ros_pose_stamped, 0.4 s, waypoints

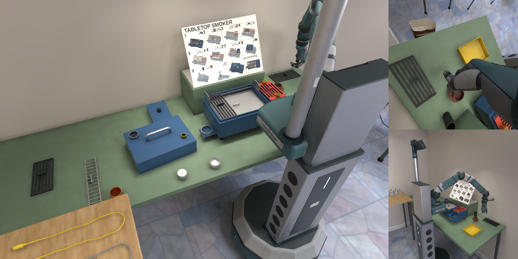R 548 -312 153, 51 24 -83, -79 -24 -56, 0, tips 47 63 109, 20 47 121, 5 41 112. Base. Camera -556 714 960, 68 -24 -69, -35 -93 -3
pose: {position: {x: 0.5482, y: -0.3118, z: 0.1532}, orientation: {x: -0.773, y: 0.562, z: -0.145, w: 0.258}}
gripper: {position: 0.0000}
thumb: {thumb_x: 0.0466, thumb_y: 0.0629, thumb_z: 0.1087}
index: {index_x: 0.0203, index_y: 0.0474, index_z: 0.1208}
middle: {middle_x: 0.0053, middle_y: 0.0412, middle_z: 0.1117}
base: {forward: 0.0000, left: 0.0000, turn_left: 0.000}

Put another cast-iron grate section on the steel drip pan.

pose: {position: {x: 0.6518, y: -0.3419, z: 0.0723}, orientation: {x: -0.642, y: 0.699, z: -0.233, w: 0.214}}
thumb: {thumb_x: 0.0467, thumb_y: 0.0629, thumb_z: 0.1084}
index: {index_x: 0.0203, index_y: 0.0475, index_z: 0.1208}
middle: {middle_x: 0.0053, middle_y: 0.0411, middle_z: 0.1117}
